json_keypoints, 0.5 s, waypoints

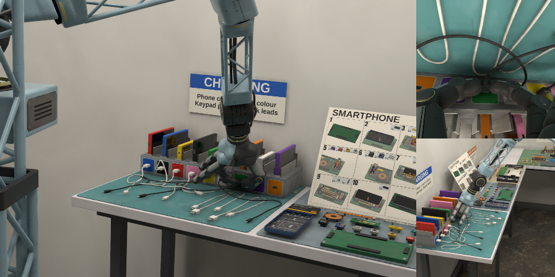R 726 -465 25, 47 -5 -88, 21 98 6, 10, tips 0 -18 156, 30 126 156, 0 15 159, -30 126 155. Camera -938 -542 495, 97 10 -20, 12 -99 5
{"arm": {"points": [669.3, -458.7, 130.4, 722.7, -479.1, 23.9, 728.8, -450.0, 25.6], "thumb": [0.0, -17.7, 156.4], "index": [30.3, 126.3, 155.5], "middle": [0.0, 15.4, 159.2], "ring": [-30.3, 126.0, 155.1]}}

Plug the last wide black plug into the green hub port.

{"arm": {"points": [674.0, -457.9, 129.8, 728.2, -473.5, 23.4, 732.4, -454.0, 24.6], "thumb": [0.0, -9.1, 152.5], "index": [30.3, 126.3, 155.7], "middle": [0.0, 0.5, 151.1], "ring": [-30.3, 126.0, 155.2]}}
